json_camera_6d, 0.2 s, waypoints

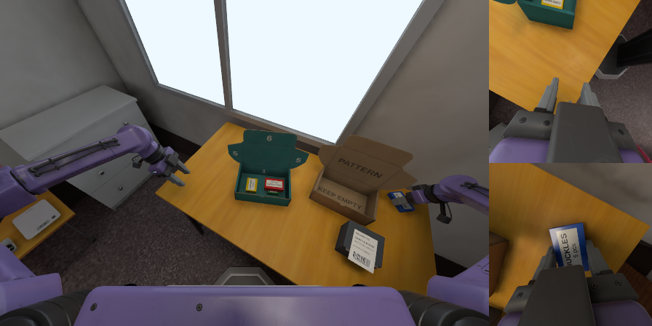R 703 171 725, -2 41 91, 100 -7 6, 57. L -235 55 624, 42 60 68, -14 78 -60, 45. Base. Head 0 52. Camera 1456, 0 -62 -79
{"right": {"position": [0.703, 0.171, 0.725], "rotation": [-0.088, -0.910, 0.405, 0.996, -0.071, 0.058], "gripper": 0.057}, "left": {"position": [-0.235, 0.055, 0.624], "rotation": [0.897, -0.159, -0.413, -0.140, 0.785, -0.604], "gripper": 0.045}, "base": [0.000, 0.000, 0.000], "head": [0.002, 0.906]}

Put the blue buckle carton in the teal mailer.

{"right": {"position": [0.708, 0.162, 0.713], "rotation": [-0.080, -0.909, 0.409, 0.997, -0.066, 0.050], "gripper": 0.055}, "left": {"position": [-0.234, 0.055, 0.624], "rotation": [0.898, -0.159, -0.411, -0.138, 0.784, -0.605], "gripper": 0.045}, "base": [0.001, 0.000, 0.001], "head": [0.002, 0.906]}
